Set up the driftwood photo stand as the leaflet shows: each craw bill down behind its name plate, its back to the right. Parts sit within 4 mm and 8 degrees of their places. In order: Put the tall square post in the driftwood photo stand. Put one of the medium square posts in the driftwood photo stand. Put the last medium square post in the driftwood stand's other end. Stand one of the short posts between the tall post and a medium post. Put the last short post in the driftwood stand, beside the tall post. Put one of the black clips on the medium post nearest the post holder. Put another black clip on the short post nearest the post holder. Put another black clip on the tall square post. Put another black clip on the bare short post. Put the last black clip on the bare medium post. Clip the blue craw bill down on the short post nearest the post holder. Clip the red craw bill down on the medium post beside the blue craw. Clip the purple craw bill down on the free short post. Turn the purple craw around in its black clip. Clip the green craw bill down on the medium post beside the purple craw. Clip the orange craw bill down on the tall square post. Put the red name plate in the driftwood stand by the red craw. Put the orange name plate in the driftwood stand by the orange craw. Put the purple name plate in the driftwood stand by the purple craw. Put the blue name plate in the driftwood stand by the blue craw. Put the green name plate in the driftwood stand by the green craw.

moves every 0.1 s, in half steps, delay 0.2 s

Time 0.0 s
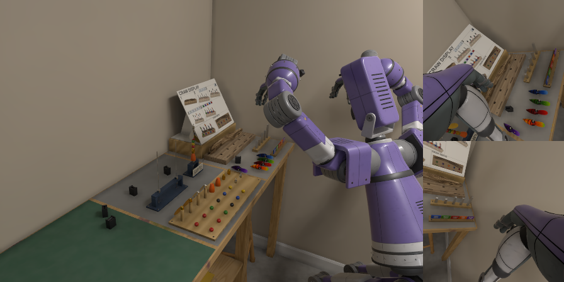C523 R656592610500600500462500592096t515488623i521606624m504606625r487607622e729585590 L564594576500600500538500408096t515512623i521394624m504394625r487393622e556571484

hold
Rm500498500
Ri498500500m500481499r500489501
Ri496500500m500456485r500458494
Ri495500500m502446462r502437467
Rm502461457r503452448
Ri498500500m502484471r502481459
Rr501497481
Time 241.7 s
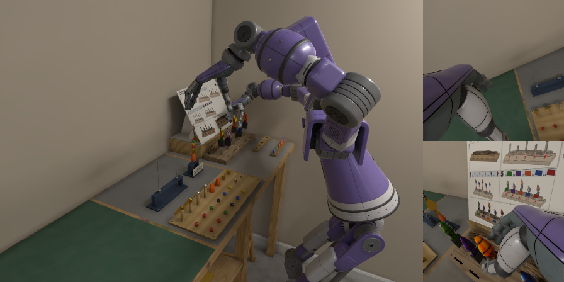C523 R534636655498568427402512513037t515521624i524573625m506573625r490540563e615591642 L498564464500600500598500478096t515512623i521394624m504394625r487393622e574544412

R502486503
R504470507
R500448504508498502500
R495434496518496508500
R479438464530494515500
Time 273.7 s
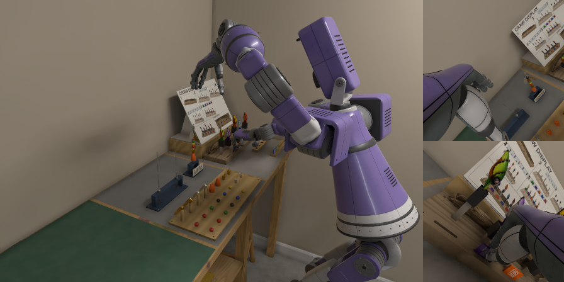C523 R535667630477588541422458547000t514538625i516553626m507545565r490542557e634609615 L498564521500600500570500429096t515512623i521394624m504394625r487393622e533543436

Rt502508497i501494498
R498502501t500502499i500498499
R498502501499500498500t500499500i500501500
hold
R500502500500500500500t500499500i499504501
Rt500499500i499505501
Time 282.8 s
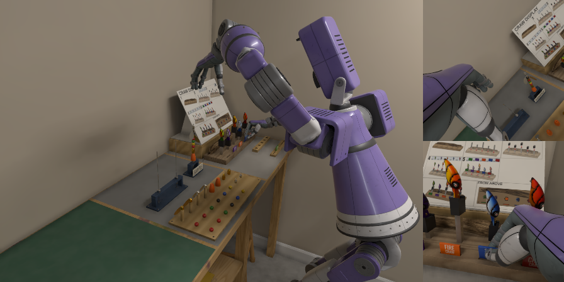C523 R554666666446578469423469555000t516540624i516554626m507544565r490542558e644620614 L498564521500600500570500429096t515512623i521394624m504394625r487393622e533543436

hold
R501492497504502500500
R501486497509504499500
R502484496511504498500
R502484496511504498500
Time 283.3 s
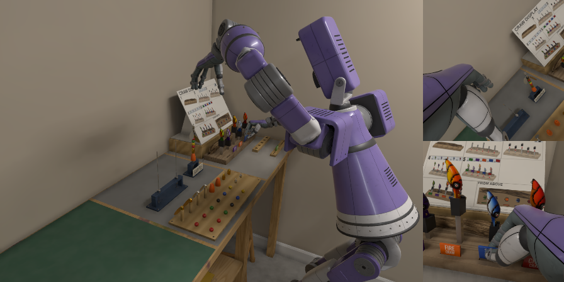C523 R554664666446579472423467555000t516540624i516554626m507544565r490542558e647619614 L498564521500600500570500429096t515512623i521394624m504394625r487393622e533543436

hold
R500496500
hold
hold
hold
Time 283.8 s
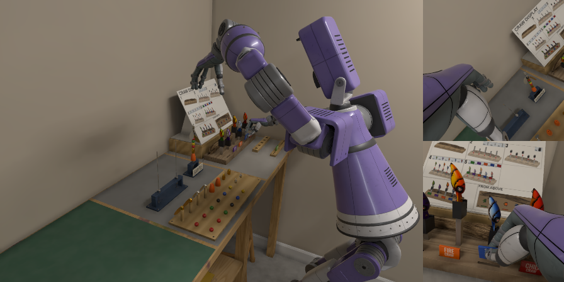C523 R555662665446581476424465555000t516540624i516554626m507544565r490542558e651617615 L498564521500600500570500429096t515512623i521394624m504394625r487393622e533543436

R500504500501500497500
R500510500502500496500
R500512500504498495500t500507498i501491498
R500512500504498495500
R500508500
R500504500
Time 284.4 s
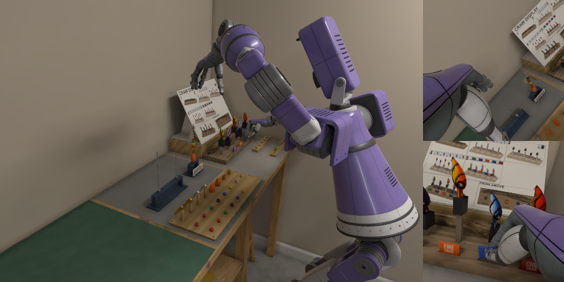C523 R555665665449583478422467553000t515539624i516554626m507544564r490542558e650617615 L498564521500600500570500429096t515512623i521394624m504394625r487393622e533543436

R502502499
R503502498
R503504498
R502502496
R500502496
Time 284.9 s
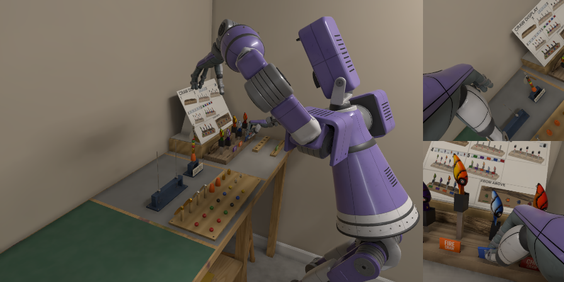C523 R555665665449583478422467553000t515539625i516553626m507544564r490542558e650618614 L498564521500600500570500429096t515512623i521394624m504394625r487393622e533543436

R497502499496498500500
R497504502492498502500
R496506505491498505500
R495508508492496507500
R494508506493496511500
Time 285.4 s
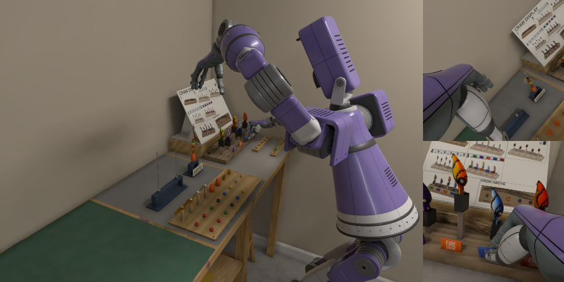C523 R555666665448581474422467554000t515539625i516553626m507544564r490542558e648619614 L498564521500600500570500429096t515512623i521394624m504394625r487393622e533543436

R498508504495498512500
R500508504499498510500
R499504503502500508500
R498502501501500506500
R500500500500500500500
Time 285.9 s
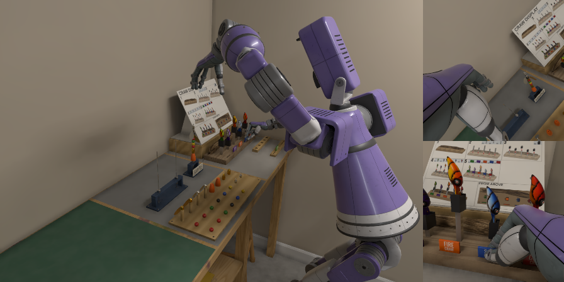C523 R554667666442576470424462553000t516538625i516553626m507544564r490542558e642623612 L498564521500600500570500429096t515512623i521394624m504394625r487393622e533543436

hold
hold
hold
hold
hold
R498502501i501493498
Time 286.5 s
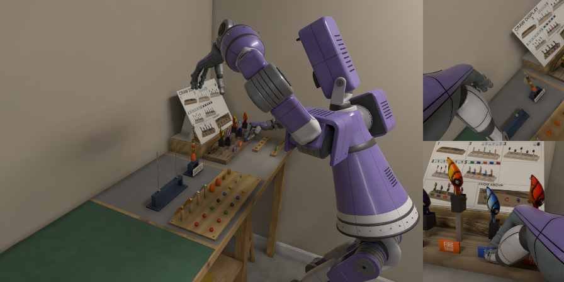C523 R554667666442576470424462553000t516538625i516553626m507544564r490542558e643623612 L498564521500600500570500429096t515512623i521394624m504394625r487393622e533543436

Rt500504499i501497499
Rt500499500i500501500
Rt500499500
Rt500499499i499502500
Rt500499499i499504500
Rt500497500i499507501
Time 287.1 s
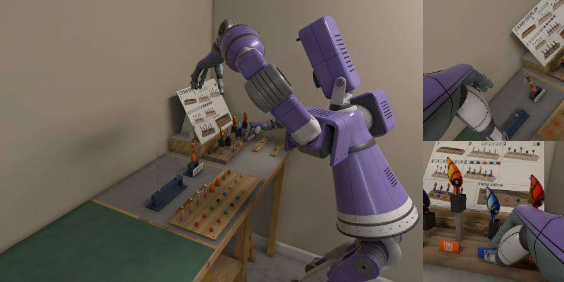C523 R554668666442576470424462553000t516536625i517553626m507544564r490542558e642623612 L498564521500600500570500429096t515512623i521394624m504394625r487393622e533543436

Rt499495500i498514500m500499504r500499504
Ri498515499m500500506r500499505
Rt499500500i500505498m500500504r500499506
Rt500502500i500498499m500500502r500499504
R502488499m499500502r500499503
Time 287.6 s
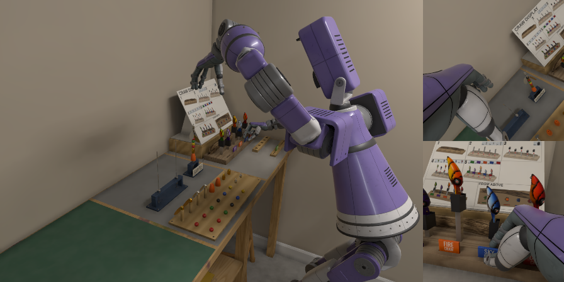C523 R554668666442576470424462553009t515531625i515565626m507544569r490541562e642623612 L498564521500600500570500429096t515512623i521394624m504394625r487393622e533543436

R505472497i500497500
R523462488498500497500m500500502
R547466477493498492500m500500502
R572480464491498489500i500499500m500500502
R587492455490496487500m500500502
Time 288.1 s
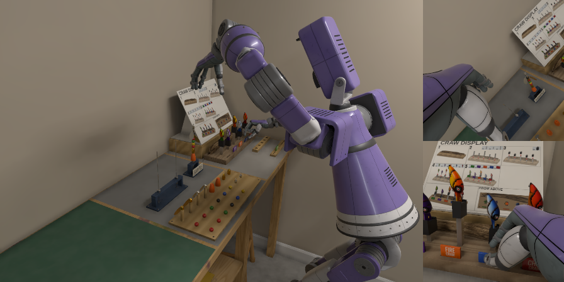C523 R555663665442576470424463553005t515533625i515561625m506544572r490540566e648621613 L498564521500600500570500429096t515512623i521394624m504394625r487393622e533543436

R596500450489496486500e604464492
R594506451489496486500e592462487
R592514452489496486500e584466480
R586520453490496487500e569472480
R573528462491496489500
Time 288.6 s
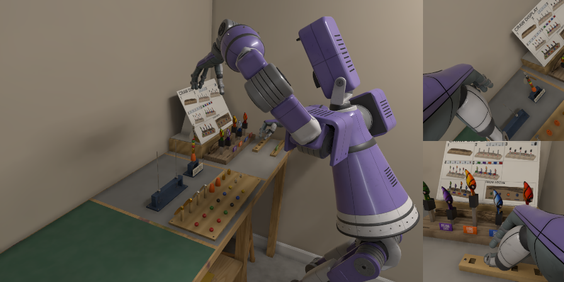C523 R578661654452579463419477554004t515533625i516560625m506544574r490540566e674612612 L498564521500600500570500429096t515512623i521394624m504394625r487393622e533543436

R552536474494496490500
R527536486496498493500
R510530497
R502520499
hold
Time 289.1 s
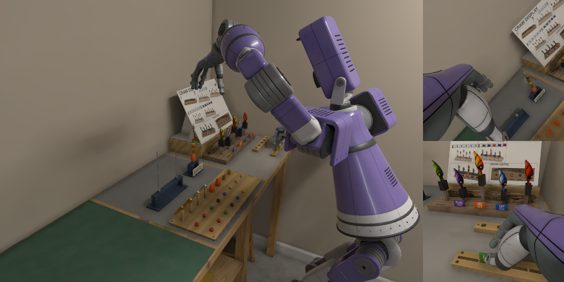C523 R594669645461581457416488554004t515533625i516560625m506544574r490540566e686609608 L498564521500600500570500429096t515512623i521394624m504394625r487393622e533543436

hold
hold
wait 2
R497500499
hold
hold
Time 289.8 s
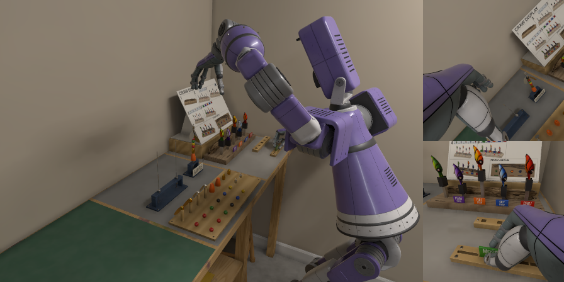C523 R595671645461581457416488554004t515533625i516560625m506544574r490540566e686610608 L498564521500600500570500429096t515512623i521394624m504394625r487393622e533543436

hold
R501496502499498498500t500505500i500497500
R503496501t500506500i501496500
R503498501t500506500i501495500
Rt500505500i501495500
Rt500505500i500495500
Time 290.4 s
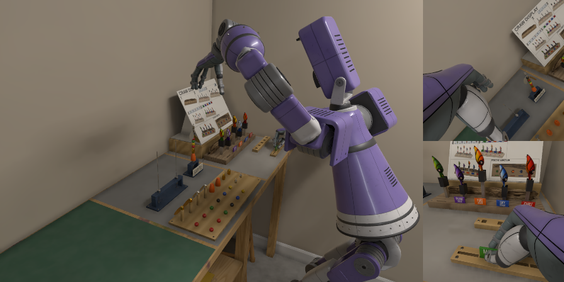C523 R595671645462581456416489553000t515538625i516557626m506544574r490540566e685610608 L498564521500600500570500429096t515512623i521394624m504394625r487393622e533543436

R500500500t500504499i500497499
Rt501508497i501493497m500500497r500501498
R500498500r500500497
R500484500t500509497i501491497m500500497r500500497
R500468500m500500497r500500497
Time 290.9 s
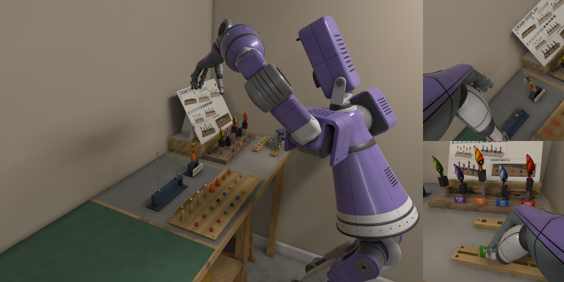C523 R595670645462581456416489553000t515540625i516555626m506544572r490541564e685610608 L498564521500600500570500429096t515512623i521394624m504394625r487393622e533543436

R497448499501500502500m500500497r500500497
R488434495502500503500
R464430482505502504500t501509497m500500497r500501497
R436442466508502505500
R413460456508502505500m500500497
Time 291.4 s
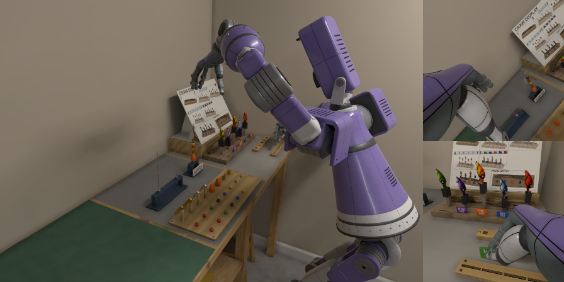C523 R593659644460581457416487553000t514540625i516555626m506544568r490540560e688606608 L498564521500600500570500429096t515512623i521394624m504394625r487393622e533543436

R404480452506504506500r500501499e463498520
R401498452507504508500e452504521
R400506450509504507500
R400512450509504507500
R402516449509504507500
